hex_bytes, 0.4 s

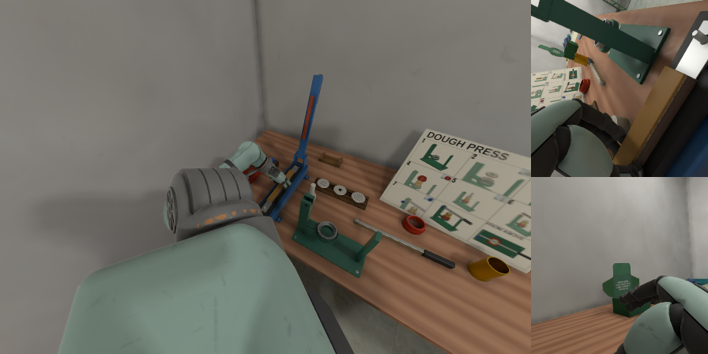R 502 451 -256, 38 47 80, 89 -43 -17, 81, tips 13 -10 103, 18 89 104, 3 90 105. L 29 570 468, 20 94 27, -83 2 55, 19, tips 13 -23 104, 18 -54 105, 4 -55 105. Base. Head 68 46. Camera 644, -5 74 67, 100 7 0

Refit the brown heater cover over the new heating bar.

8008008008008008000008008008008008008008008008007DF8007A0800800800AF17F28F884180875182A7FE783820800800800800800
